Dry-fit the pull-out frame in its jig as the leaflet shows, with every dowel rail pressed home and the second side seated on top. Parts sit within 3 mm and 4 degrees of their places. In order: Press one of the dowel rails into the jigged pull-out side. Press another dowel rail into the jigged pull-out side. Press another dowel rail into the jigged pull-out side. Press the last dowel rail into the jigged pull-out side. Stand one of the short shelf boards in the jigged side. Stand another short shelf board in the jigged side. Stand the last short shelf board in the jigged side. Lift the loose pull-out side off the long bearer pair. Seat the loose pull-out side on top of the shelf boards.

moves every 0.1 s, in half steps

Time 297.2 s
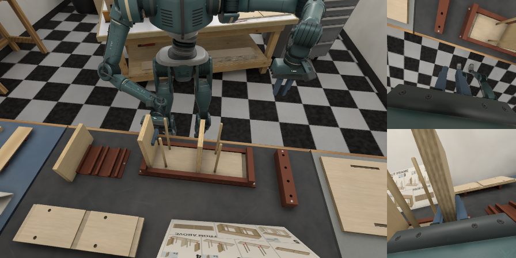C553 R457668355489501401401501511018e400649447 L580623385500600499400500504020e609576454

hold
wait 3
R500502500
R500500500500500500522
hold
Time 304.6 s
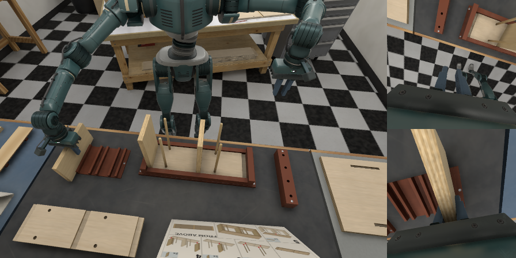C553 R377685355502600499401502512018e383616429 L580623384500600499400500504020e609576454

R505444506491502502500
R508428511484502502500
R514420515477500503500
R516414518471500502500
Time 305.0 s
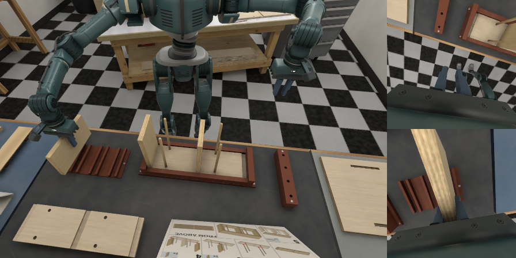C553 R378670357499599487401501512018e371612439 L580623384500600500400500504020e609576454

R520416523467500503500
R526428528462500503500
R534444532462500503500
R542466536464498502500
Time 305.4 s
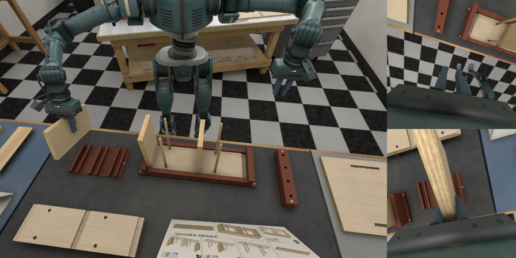C553 R384654363496592461401501512018e360604455 L580623384500600499400500504020e609576454

R550486540464498502500
R557498545464500505500
R561504547464500505500
R562504548464498502500
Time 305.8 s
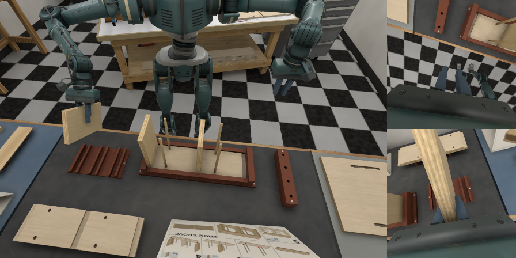C553 R396653372493577437401500512018e355596466 L580623384500600499400500504020e609576454

R561502547464498502500
R561502547464500502500
R561500547462500503500
R561498547462500503500
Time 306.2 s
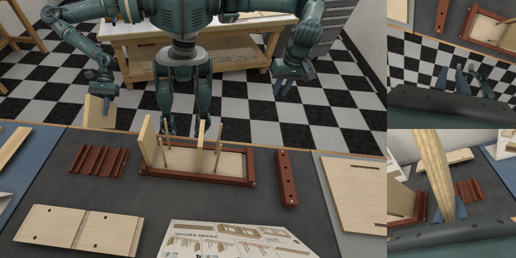C553 R409655383492557418401501511018e355599469 L580623384500600499400500504020e609576454

R561498547462500503500
R561498547461500505500e523580497
R561498547461500505500e528586501
R555496543465500504500
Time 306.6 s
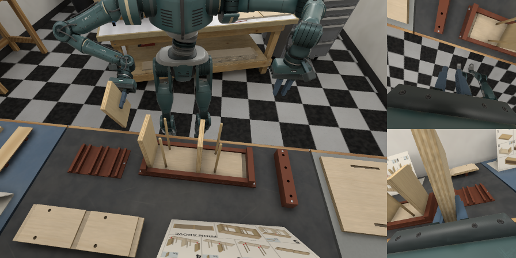C553 R422655394490531405401501511018e359616469 L580623384500600499400500504020e609576454

R545498539472500503500
R533498527480498503500
R521498517487498502500
hold
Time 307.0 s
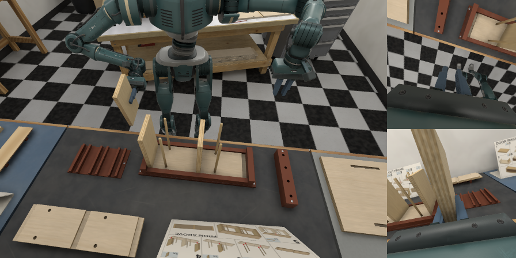C553 R430655401490516402401500510018e365627471 L580623384500600499400500504020e609576454

R503498500497500500500
R500498500
hold
hold
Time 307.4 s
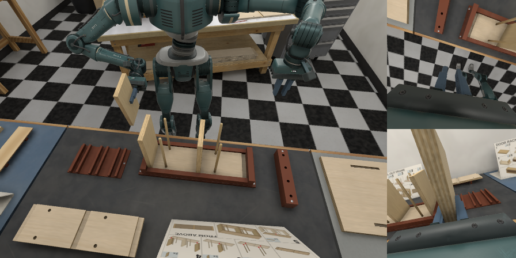C553 R430655401490515402401501510018e365627471 L580623384500600499400500504020e609576454

B501503500
B502508500
B502513500
B503518500
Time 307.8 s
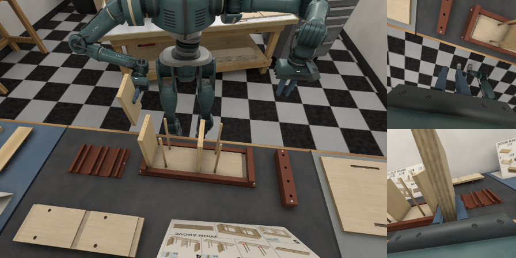C553 R434655401490515402401501510018e368627471 L584623384500600499400500504020e612576453

B504523501
B505527501
B505530501
B506533501
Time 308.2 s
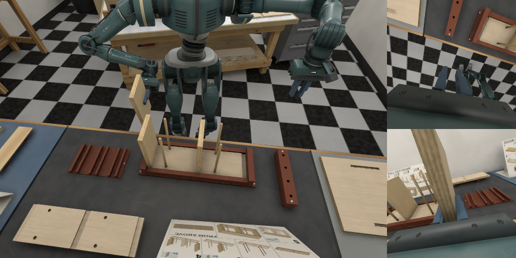C553 R447655400490515402401501510018e380627470 L597623383500600499400500503020e624576453

B506535501
B507535500
B507535500
B506535501
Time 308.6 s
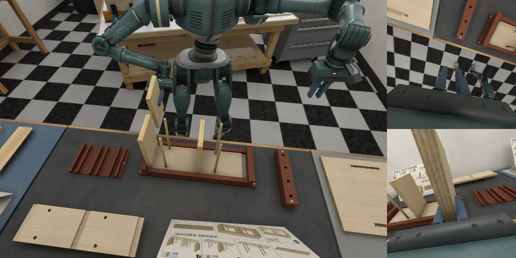C553 R463655398490515402400501510018e395627468 L613623382500600499400500503020e640576451

B506534501
B506532501
B505529501
B504525501
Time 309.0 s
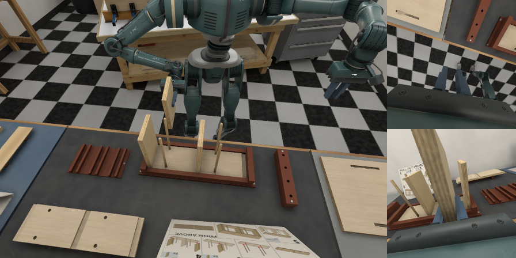C553 R477655397491515402400500510018e410627467 L628623381500600500400500503020e655576451

B504521500
B503516500
B502511500
B501506500
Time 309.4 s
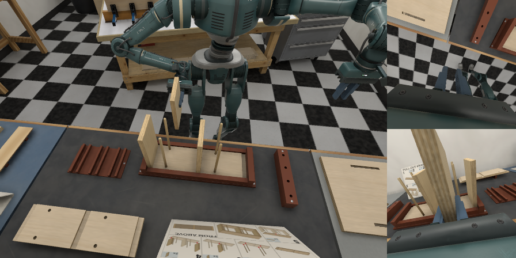C553 R484655396491515402400500510018e418627466 L634623381500600499400500503020e662576450

hold
hold
hold
hold
hold
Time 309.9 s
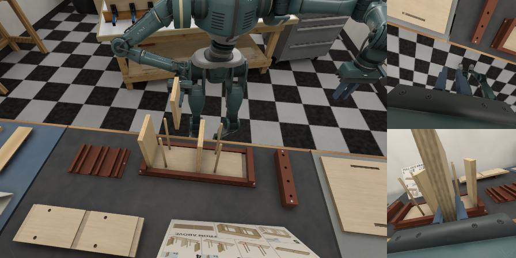C553 R484655396491515402400501510018e418627466 L634623381500600499400500503020e663576450

R510498497
R525498493
R549496485497500500500
R569496478496500501500
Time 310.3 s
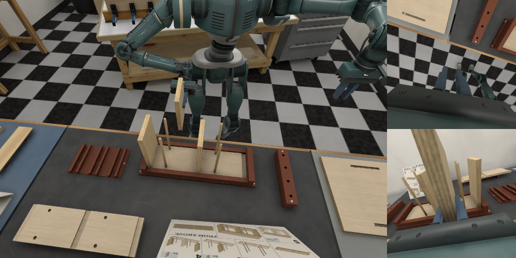C553 R489655395490514401400500510018e423633465 L634623381500600499400500503020e663576450

R585494473496500501500
R597494472496500501500e589572462
R603494470496500501500e597564456
R604494469494500499500e601554461
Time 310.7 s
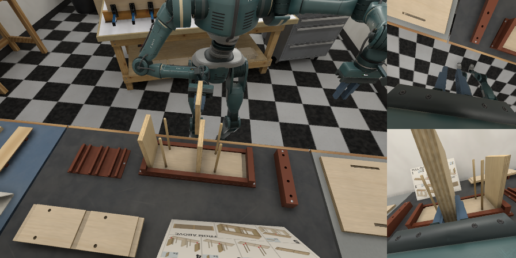C553 R510654388489511401401500511018e442649457 L634623381500600499400500503020e663576450

R603494470e601542464
R600494469496498501500e601530464
R598496463496498501500e597520466
R593496457496500501500e595510466
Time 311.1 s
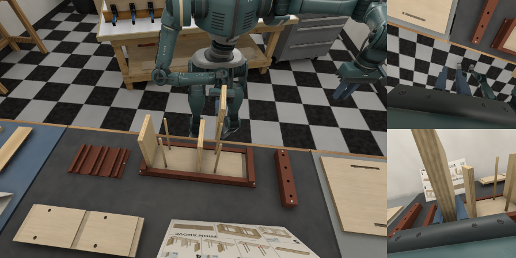C553 R532653381489508401401500511018e465657450 L634623381500600499400500503020e663576450

R580498444497500500500e584498461
R570502430e573490460
R558504418e563482457
R549506410e557476456
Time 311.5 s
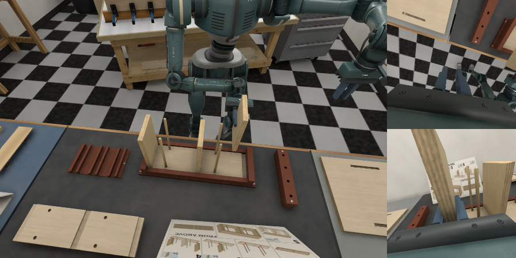C553 R548654366489507401401500511018e482655441 L634623381500600499400500503020e663576450

R541508409e553474460
R533510417e548474464
R522510433
R511510452
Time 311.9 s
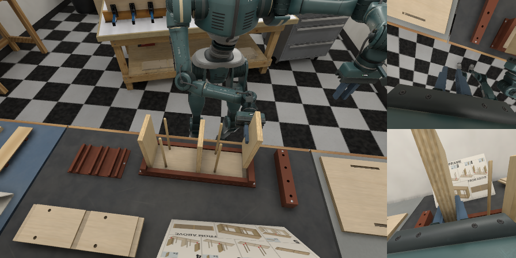C553 R556656348489507401401501511018e493649433 L634623381500600499400500503020e663576450

R503508470
R495506484
hold
hold
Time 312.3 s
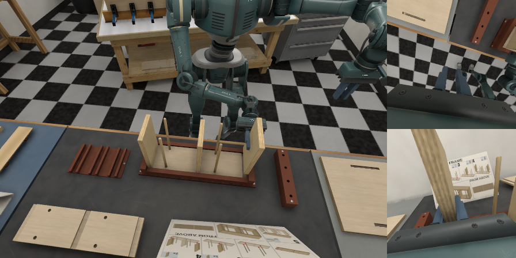C553 R556657344489508401401501511018e495648432 L634623381500600499400500503020e663576450

R500500500
hold
hold
R500498500
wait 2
R500502500
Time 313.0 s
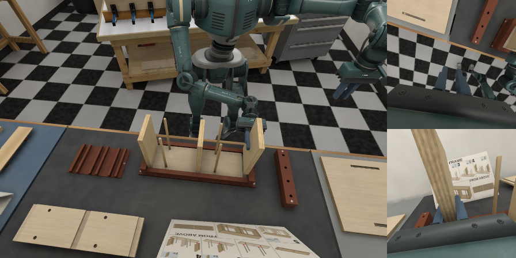C553 R556658344489508401401501511018e495648432 L634623381500600499400500503020e663576450

R500506500
R501512502497500500500
R502516503
R503522500
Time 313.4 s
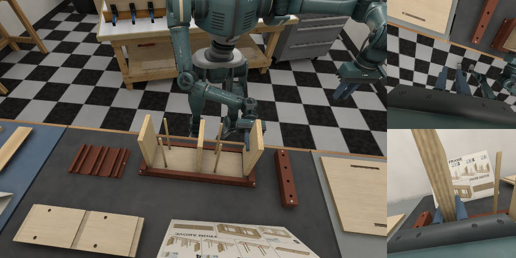C553 R557660344489507401401501511018e496648432 L634623381500600499400500503020e663576450

R503524500
R502520499
R500514497
R502508496
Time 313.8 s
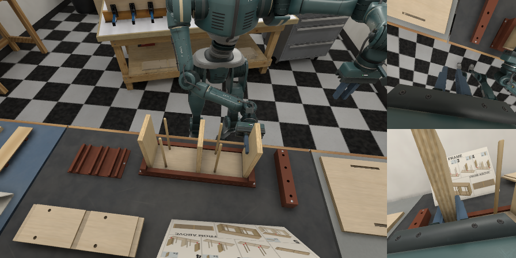C553 R557665344489507401401501511018e497648433 L634623381500600499400500503020e663576450

R503506498498500501500
R502504499496500501500
R501506502493500500500
R501508502492500499500
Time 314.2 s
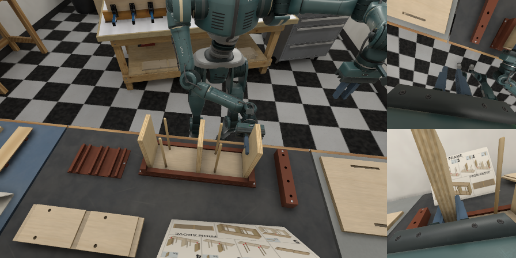C553 R557667344489505401401500511018e498648433 L634623381500600499400500503020e663576450

R501510502
R500510500494498499500
R501510502
R500506500
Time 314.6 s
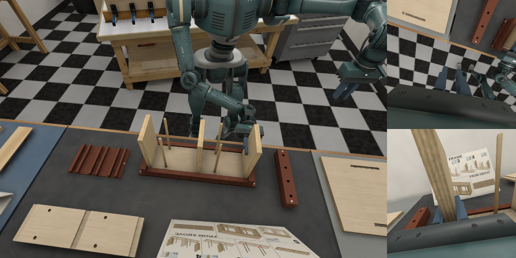C553 R557669345489502401401501511018e499648434 L634623381500600499400500503020e663576450

R502504499
R502502499499500498500
hold
hold
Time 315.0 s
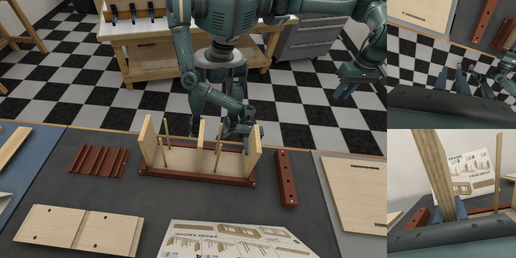C553 R557669345489502401401501511018e499648434 L634623381500600499400500503020e663576450

hold
hold
hold
R502500499499500498522
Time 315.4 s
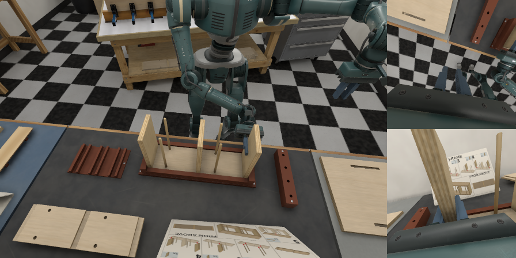C553 R557669345489502401401501511018e499648434 L634623381500600499400500503020e663576450

hold
hold
hold
hold
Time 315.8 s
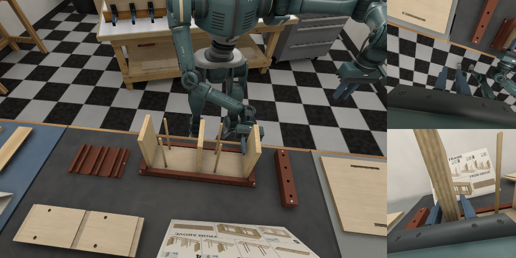C553 R558669345489502401401501511040e500648434 L634623381500600499400500503020e663576450

hold
R498500501
R500500510
R501500522
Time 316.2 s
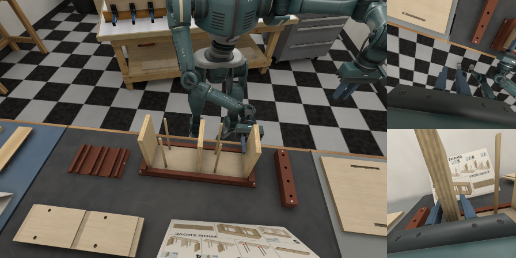C553 R558669347489502401401501511040e499649434 L634623381500600499400500503020e663576450

R504502542
R504502562e481518522
R500500576501500504500
R491500580502500506500
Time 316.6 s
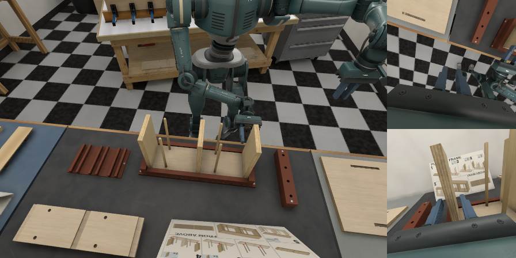C553 R558669361489502401401499511040e495653439 L634623381500600499400500503020e663576450

R470498576504500515500
R448494567505502524500
R428492560506502531500
R416490554507502535532e411504518
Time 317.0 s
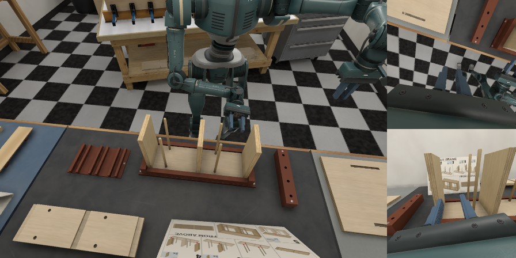C553 R546667375489504401403480510040e481657446 L634623381500600499400500503020e663576450

R410492543508502537500e410496513
R408494535508502537500e412490514
R408496525509502536500e414484513
R408498517511504537500e418478512
